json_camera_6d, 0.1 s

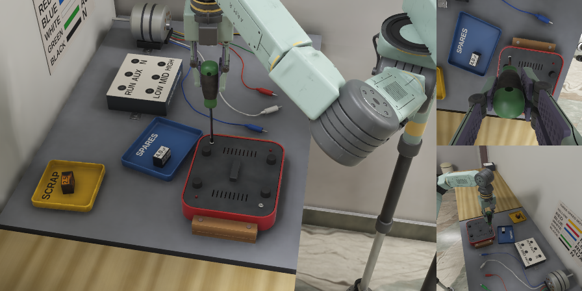R -15 -128 1114, 0 73 68, 100 2 -3, 31. Base. Camera 886, 0 -73 -68
{"arm": {"position": [-0.015, -0.128, 1.114], "rotation": [0.037, -0.683, 0.730, 0.999, 0.024, -0.028], "gripper": 0.031}, "base": [0.000, 0.000, 0.000]}

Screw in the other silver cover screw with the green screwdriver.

{"arm": {"position": [-0.017, -0.126, 1.117], "rotation": [0.495, -0.597, 0.632, 0.869, 0.337, -0.362], "gripper": 0.001}, "base": [0.000, 0.000, 0.000]}
